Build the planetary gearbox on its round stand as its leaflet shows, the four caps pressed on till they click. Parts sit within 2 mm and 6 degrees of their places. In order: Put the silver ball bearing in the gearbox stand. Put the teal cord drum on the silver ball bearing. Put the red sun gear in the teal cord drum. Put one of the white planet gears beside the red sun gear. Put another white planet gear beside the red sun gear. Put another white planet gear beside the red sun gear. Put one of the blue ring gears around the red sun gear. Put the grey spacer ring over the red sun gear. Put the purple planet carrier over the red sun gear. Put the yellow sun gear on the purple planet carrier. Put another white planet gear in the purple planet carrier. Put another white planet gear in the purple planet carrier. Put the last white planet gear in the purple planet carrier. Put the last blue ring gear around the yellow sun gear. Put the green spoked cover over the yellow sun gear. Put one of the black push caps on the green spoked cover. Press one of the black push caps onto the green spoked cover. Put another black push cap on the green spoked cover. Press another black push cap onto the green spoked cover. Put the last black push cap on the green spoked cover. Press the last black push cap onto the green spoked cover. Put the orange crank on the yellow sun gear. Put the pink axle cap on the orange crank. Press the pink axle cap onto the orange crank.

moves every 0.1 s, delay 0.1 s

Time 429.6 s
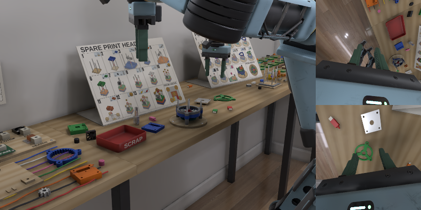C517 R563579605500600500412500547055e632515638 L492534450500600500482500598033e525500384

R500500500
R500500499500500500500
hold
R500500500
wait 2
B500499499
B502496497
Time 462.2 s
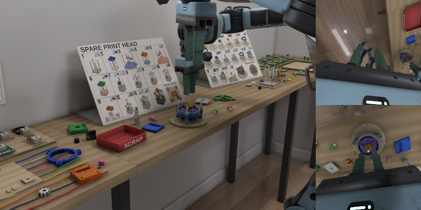C517 R529579539501600501433501426021e576520598 L521534441500600500469500595033e563500380

L492516470500497500500
L488523457500495500500
L486526451500494500500
L486528448500494500500
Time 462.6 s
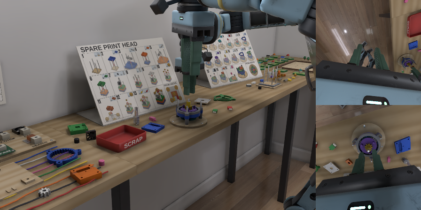C517 R529579539501600501433501426021e576520598 L518540431500600500465500594033e569503376

L485528447500494500500
L485529447500493501500
L485529447500493501503
L485529447500494500500
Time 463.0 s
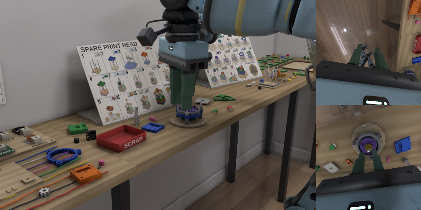C517 R529579539501600501433501426021e576520598 L512552408500600500456500590033e578507370

L485528447500494500500
L485528447499494501500
L485528448499494501500
L485528449500494500500
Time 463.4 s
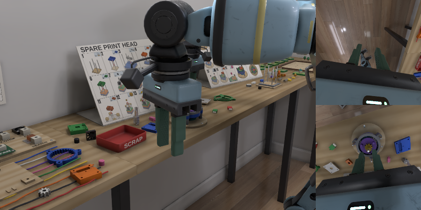C517 R529579539501600501433501426021e576520598 L506564384500600500448500586036e581509368

L485527450500494500500
L487524457500494501500e485502508
L490519466499496501500
L493509482499498501500
